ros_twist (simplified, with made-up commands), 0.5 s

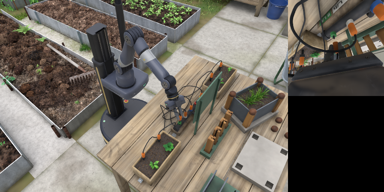R 635 -120 127, 55 -22 -81, 38 92 0, 17. Base. Camera 1018 -818 1220, -45 48 -75, 77 63 -6

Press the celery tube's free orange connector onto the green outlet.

twist: {linear: {x: 0.000, y: -0.002, z: -0.001}, angular: {x: 0.07, y: 0.18, z: 0.00}}
gripper: {position: 0.000}
cmd_vel: {linear: {x: 0.000, y: 0.000}, angular: {z: 0.000}}
